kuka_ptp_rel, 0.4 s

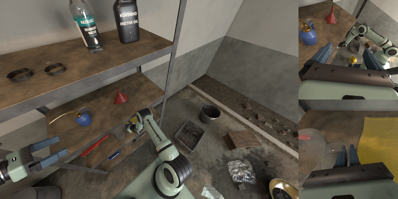R joints 6 78 -12 89 152 45 -5, 525 -123 618, 74 30 -60, 37 -93 -1, 13. L joints 8 -3 -11 104 45 83 85, 334 182 1172, 18 -87 -45, -92 -31 23, 94. Torso joints 331. Camera 16 -47 1612, 50 -39 -77, -61 -79 0

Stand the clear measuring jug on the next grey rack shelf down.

R: PTP_REL {A1 -0.46, A2 -1.89, A3 -0.65, A4 4.62, A5 1.65, A6 2.71, A7 -1.66}
R: GRIP(37.7)
L: PTP_REL {A1 0.00, A2 -0.07, A3 0.00, A4 0.06, A5 -0.01, A6 0.00, A7 -0.01}
